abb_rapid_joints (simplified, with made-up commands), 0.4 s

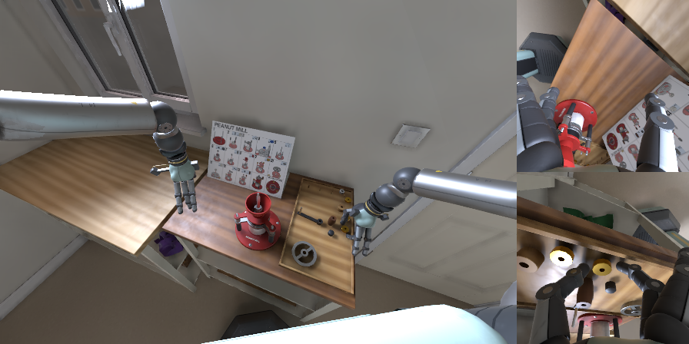R joints 93 77 -123 103 -53 7 -62, 421 -416 26, 3 25 -97, -100 7 -1, 40, tips 0 -30 145, 23 102 129, 0 28 146, -23 102 129. L joints 114 26 -127 92 -63 20 -25, 581 188 185, 1 0 -100, 100 3 1, 126, tips 0 75 145, 23 -103 129, 0 -74 147, -23 -102 130. Torso joints 829. Base. Camera 135 -12 698, 70 -9 -71, -13 -99 0
T_ROB_R: MoveAbsJ [92.7,76.7,-122.9,102.6,-52.9,6.7,-61.8], v10, fine, tool0;
T_ROB_R: g_MoveTo 40.0;
T_ROB_R: Set_thumb [0.0,-29.8,144.9];
T_ROB_R: Set_index [23.0,102.3,129.3];
T_ROB_R: Set_middle [0.0,28.0,146.4];
T_ROB_R: Set_ring [-23.0,102.4,129.0];
T_ROB_L: MoveAbsJ [114.1,26.5,-127.1,91.8,-63.1,20.2,-24.8], v10, fine, tool0;
T_ROB_L: g_MoveTo 126.1;
T_ROB_L: Set_thumb [0.0,75.3,145.2];
T_ROB_L: Set_index [23.0,-102.9,129.0];
T_ROB_L: Set_middle [0.0,-74.2,146.7];
T_ROB_L: Set_ring [-23.0,-102.0,129.7];
Set_torso [829.5];
Set_base [0.0,0.0,0.0];

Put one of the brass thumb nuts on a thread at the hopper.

T_ROB_R: MoveAbsJ [92.7,76.7,-122.9,102.6,-52.8,6.7,-61.8], v10, fine, tool0;
T_ROB_R: g_MoveTo 26.1;
T_ROB_R: Set_thumb [0.0,-25.4,143.9];
T_ROB_R: Set_index [23.0,102.6,129.0];
T_ROB_R: Set_middle [0.0,23.2,145.4];
T_ROB_R: Set_ring [-23.0,102.4,128.9];
T_ROB_L: Set_thumb [0.0,75.2,145.3];
T_ROB_L: Set_index [23.0,-102.9,129.1];
T_ROB_L: Set_middle [0.0,-73.5,146.5];
T_ROB_L: Set_ring [-23.0,-102.6,129.8];
